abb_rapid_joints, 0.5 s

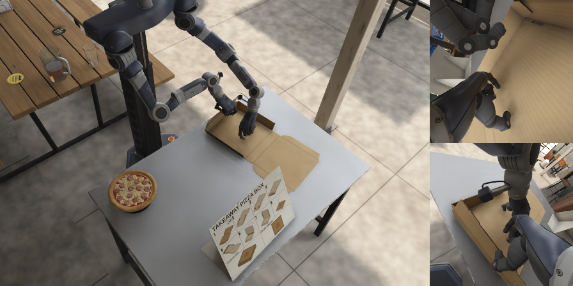R joints -8 42 -66 80 15 -81 54, 425 128 940, -13 -5 -99, 93 33 -13, 28, tips 15 18 106, 16 77 108, 6 43 74, -10 40 66, -22 39 60. L joints 36 46 -71 52 84 -54 -100, 579 148 859, 35 -1 -94, 1 100 0, 39, tips 15 -10 115, 16 -84 116, 6 -44 74, -10 -40 66, -21 -39 60. Torso joints 709. Base. Camera 1205 -977 2389, -37 49 -79, 77 64 4
T_ROB_R: MoveAbsJ [-8.1,42.3,-65.8,80.0,14.6,-80.8,54.0], vmax, fine, tool0;
T_ROB_R: g_MoveTo 27.7;
T_ROB_R: Set_thumb [15.5,17.5,106.3];
T_ROB_R: Set_index [16.2,76.8,107.6];
T_ROB_R: Set_middle [6.3,43.5,74.0];
T_ROB_R: Set_ring [-9.8,40.1,66.2];
T_ROB_R: Set_little [-21.5,39.1,59.9];
T_ROB_L: MoveAbsJ [35.9,46.2,-71.2,52.3,84.3,-54.3,-100.4], vmax, fine, tool0;
T_ROB_L: g_MoveTo 39.3;
T_ROB_L: Set_thumb [15.0,-9.6,115.0];
T_ROB_L: Set_index [15.5,-84.3,116.2];
T_ROB_L: Set_middle [6.3,-43.5,74.1];
T_ROB_L: Set_ring [-9.6,-39.9,66.0];
T_ROB_L: Set_little [-21.2,-39.0,59.8];
Set_torso [709.1];
Set_base [0.0,0.0,0.0];

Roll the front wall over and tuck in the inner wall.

T_ROB_R: MoveAbsJ [4.9,34.4,-76.6,99.3,7.9,-80.4,47.6], vmax, fine, tool0;
T_ROB_R: g_MoveTo 33.2;
T_ROB_R: Set_thumb [14.6,13.2,109.8];
T_ROB_R: Set_index [15.2,80.7,110.7];
T_ROB_R: Set_middle [6.3,43.5,74.1];
T_ROB_R: Set_little [-21.3,39.1,60.0];
T_ROB_L: MoveAbsJ [38.6,46.9,-72.1,56.7,82.6,-56.5,-96.7], vmax, fine, tool0;
T_ROB_L: g_MoveTo 47.4;
T_ROB_L: Set_thumb [20.8,-4.9,124.1];
T_ROB_L: Set_index [16.1,-93.9,126.6];
T_ROB_L: Set_middle [6.3,-43.5,74.2];
T_ROB_L: Set_ring [-9.7,-39.7,66.3];
T_ROB_L: Set_little [-21.0,-39.1,59.9];
Set_base [-0.1,0.0,0.0];
